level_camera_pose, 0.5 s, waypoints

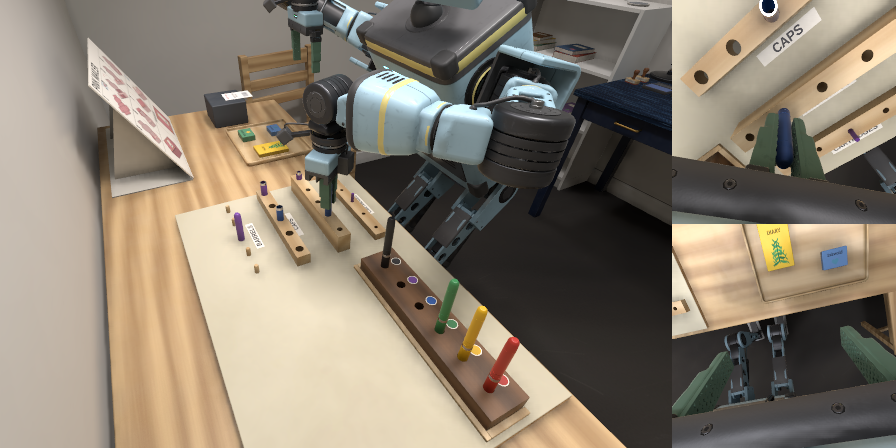R -73 290 1035, 0 100 0, -47 0 88, 110. L -6 442 623, -1 100 1, 39 0 92, 14. Base. Camera 534, 1 63 78, 100 -2 0
R482572509500600500453500588110 L498611406499600501539500592014 B500500500

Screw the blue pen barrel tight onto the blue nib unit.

L499611406499600501531500595029
